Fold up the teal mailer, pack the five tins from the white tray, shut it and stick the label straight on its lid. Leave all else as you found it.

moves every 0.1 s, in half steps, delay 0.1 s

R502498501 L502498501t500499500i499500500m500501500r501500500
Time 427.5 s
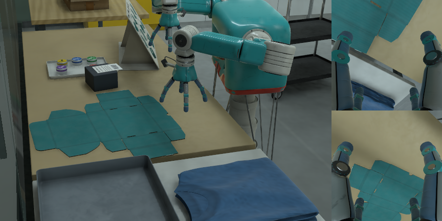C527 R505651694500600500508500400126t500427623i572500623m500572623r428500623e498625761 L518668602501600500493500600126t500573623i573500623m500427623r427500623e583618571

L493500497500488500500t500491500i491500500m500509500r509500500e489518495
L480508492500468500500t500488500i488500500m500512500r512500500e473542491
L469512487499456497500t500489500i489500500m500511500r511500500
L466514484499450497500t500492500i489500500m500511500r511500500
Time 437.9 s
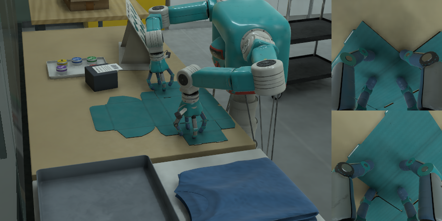C527 R500703710517599504526499403058t500464623i535500623m500535623r463500623e495647780 L527704612508600502403508475057t500536623i534500622m500466623r466500622e578632568

hold
hold
R501460503502504501500e496472505 L493464506501488498500t500501500i503500501m500498500r496500501
R500414504500508504500e493444506 L478420511500472500500t500510501i512500502m500489501r487500502
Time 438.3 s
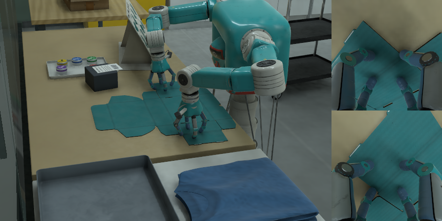C527 R501703711518598504525500403058t500464623i535500623m500535623r465500623e495647781 L527704612508600502404509475057t500536623i534500622m500466623r466500622e578632568

R500386506499512513500r500500499 L459396520496454505500t500520501i521500501m500479501r479500501
R505388509497518518500r498500500 L447400530494440509500t500521500i522500500m500478500r479500500
R503390508496520520500 L440406536496434509500m500484499
R503398508497518518500r498500500 L443414533497438507500i508500499
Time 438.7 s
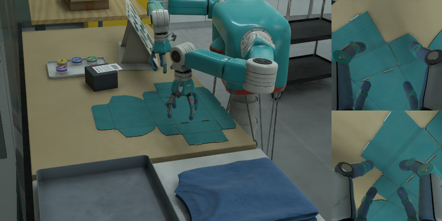C527 R501681712507600501514500401058t500464623i535500623m500535623r466500623e494634783 L517684617503600501419503442097t500556624i554500624m500446624r445500624e572631569

R504434506499512513500 L466444521498462506500
L488478508499486502500
Lr499500500
hold
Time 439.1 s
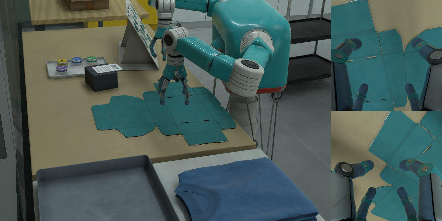C527 R501670713500600500507500400058t500464623i535500623m500535623r465500623e494625784 L510675621500600500435500424105t500559623i559500623m500441623r441500623e561634571

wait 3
R502498501
hold
hold
B500500499
B500500491
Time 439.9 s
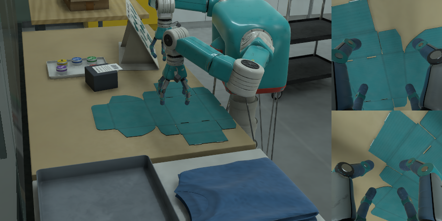C527 R501670713500600500507500400058t500464623i535500623m500535623r464500623e494625784 L510675621500600500435500424105t500559623i559500623m500441623r441500623e561634571

B500500476
R501496503 B500500459
L501498503 B500499446
B500497437
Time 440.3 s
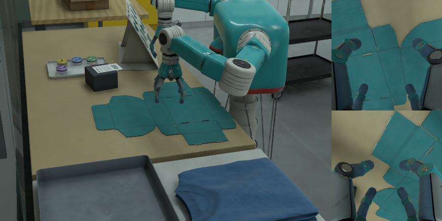C527 R501670718500600500501500400058t500464623i535500623m500535623r464500623e498625790 L505675625500600500430500429105t500559623i559500623m500441623r441500623e552634573

L499498502 B500495432
R502498501 B500493433
B500491439
B500489450
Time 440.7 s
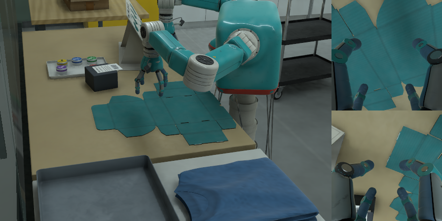C527 R502670733500600500482500402058t500464623i535500623m500535623r464500623e514625804 L488675642500600500418500443105t500559623i559500623m500441623r441500623e525634581

B501487462
B501485477
B499484492
R502496496 L504496495 B491484497
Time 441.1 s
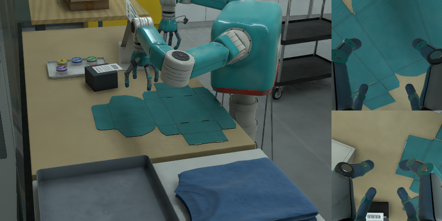C527 R505670741500600500471500404058t500464623i535500623m500535623r464500623e524625811 L480675652500600500412500453105t500559623i559500623m500441623r441500623e510634587

B478484496
B466486483
L504496500499500502500 B456488477
R501498503 L499498502 B448489476
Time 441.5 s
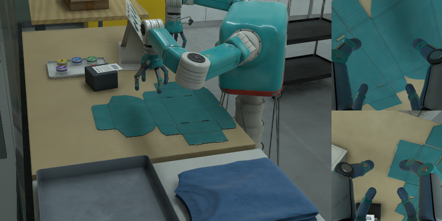C527 R513670736500600500475500403058t500464623i535500623m500535623r464500623e530625806 L492675646500600500414500450105t500559623i559500623m500441623r441500623e525634582

B441490476
B438492476
B437493475
B439494475
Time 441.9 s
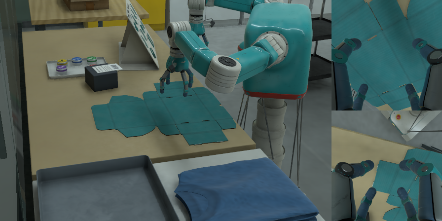C527 R537670730500600500475500403058t500464623i535500623m500535623r464500623e554625800 L517675640500600500414500450105t500559623i559500623m500441623r441500623e548634576

B444495475
B451496475
B460496474
B471497474
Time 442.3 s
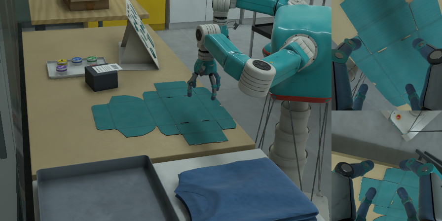C527 R561670724500600500475500403058t500464623i535500623m500535623r464500623e577625794 L540675634500600500414500450105t500559623i559500623m500441623r441500623e572634570

R498498499 B484497474
B495497481
L497498501 B500497499
B501496521
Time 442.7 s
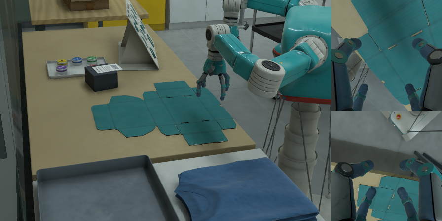C527 R569670725500600500472500404058t500464623i535500623m500535623r464500623e588625794 L546675635500600500412500452105t500559623i559500623m500441623r441500623e575634571

B501496540
R504496495 L505496498 B501497554
L501500498 B501499564
B502500572
